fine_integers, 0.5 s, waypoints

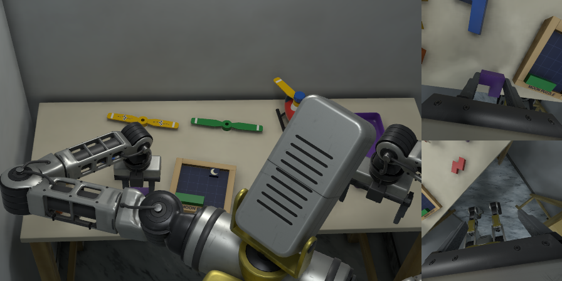R 313 -138 299, 0 0 -100, 0 -100 0, 110. L 255 403 71, 0 0 -100, 42 -91 0, 50. Base. Camera -560 -125 1448, 59 25 -77, 44 -90 5
31269,-13752,29901,31413,-15,17,11000,25456,40261,7124,-30627,-6816,-68,5025,0,0,0

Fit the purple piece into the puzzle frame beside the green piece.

31287,-13751,29896,31414,-13,16,11000,27811,37179,9177,-25368,-18463,-29,3810,-9,-2,1
